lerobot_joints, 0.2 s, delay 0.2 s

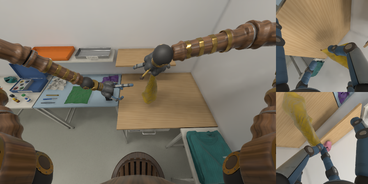R joints 42 108 -95 134 56 -77 99, 665 -94 1288, 67 2 -74, 74 2 67, 0, tips 0 -7 181, 115 0 177, -1 6 182, -116 0 177. L joints 42 110 -144 115 69 15 -94, 629 137 1053, 25 -69 -68, 97 12 23, 56, tips 0 38 179, 144 0 160, 0 -38 179, -146 0 157. Torso joints 493. Base. Head 0 52. Camera 114 -2 1730, 61 0 -79, 0 -100 0
{"right_j1.pos": 42.3, "right_j2.pos": 107.7, "right_j3.pos": -94.7, "right_j4.pos": 133.8, "right_j5.pos": 56.3, "right_j6.pos": -77.2, "right_j7.pos": 98.8, "right_grip.pos": 0, "right_thumb_x.pos": 0.0, "right_thumb_y.pos": -7.2, "right_thumb_z.pos": 181.0, "right_index_x.pos": 115.4, "right_index_y.pos": 0.0, "right_index_z.pos": 177.0, "right_middle_x.pos": -1.4, "right_middle_y.pos": 5.8, "right_middle_z.pos": 182.0, "right_ring_x.pos": -115.6, "right_ring_y.pos": 0.0, "right_ring_z.pos": 177.4, "left_j1.pos": 42.3, "left_j2.pos": 110.4, "left_j3.pos": -144.4, "left_j4.pos": 115.5, "left_j5.pos": 68.8, "left_j6.pos": 14.5, "left_j7.pos": -93.6, "left_grip.pos": 29, "left_thumb_x.pos": 0.0, "left_thumb_y.pos": 37.8, "left_thumb_z.pos": 179.2, "left_index_x.pos": 143.7, "left_index_y.pos": -0.1, "left_index_z.pos": 159.7, "left_middle_x.pos": -0.2, "left_middle_y.pos": -37.6, "left_middle_z.pos": 178.9, "left_ring_x.pos": -146.0, "left_ring_y.pos": 0.0, "left_ring_z.pos": 157.4, "t1.pos": 493.2, "forward.pos": 0.0, "left.pos": 0.0, "turn_left.pos": 0.0, "pan.pos": 0.0, "tilt.pos": 52.1}

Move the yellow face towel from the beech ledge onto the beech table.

{"right_j1.pos": 42.4, "right_j2.pos": 107.7, "right_j3.pos": -94.6, "right_j4.pos": 133.7, "right_j5.pos": 56.4, "right_j6.pos": -77.1, "right_j7.pos": 98.7, "right_grip.pos": 0, "right_thumb_x.pos": 0.0, "right_thumb_y.pos": 26.0, "right_thumb_z.pos": 157.1, "right_index_x.pos": 115.1, "right_index_y.pos": 0.0, "right_index_z.pos": 177.2, "right_middle_x.pos": -0.2, "right_middle_y.pos": -41.4, "right_middle_z.pos": 145.9, "right_ring_x.pos": -115.5, "right_ring_y.pos": 0.0, "right_ring_z.pos": 177.4, "left_j1.pos": 39.7, "left_j2.pos": 108.3, "left_j3.pos": -146.1, "left_j4.pos": 107.9, "left_j5.pos": 47.2, "left_j6.pos": 27.1, "left_j7.pos": -68.1, "left_grip.pos": 29, "left_thumb_x.pos": 0.0, "left_thumb_y.pos": 38.8, "left_thumb_z.pos": 179.2, "left_index_x.pos": 146.6, "left_index_y.pos": -0.2, "left_index_z.pos": 156.8, "left_middle_x.pos": -0.2, "left_middle_y.pos": -38.1, "left_middle_z.pos": 178.9, "left_ring_x.pos": -145.5, "left_ring_y.pos": 0.0, "left_ring_z.pos": 157.6, "t1.pos": 492.5, "forward.pos": 0.1, "left.pos": 0.1, "turn_left.pos": 0.0, "pan.pos": 0.0, "tilt.pos": 52.1}
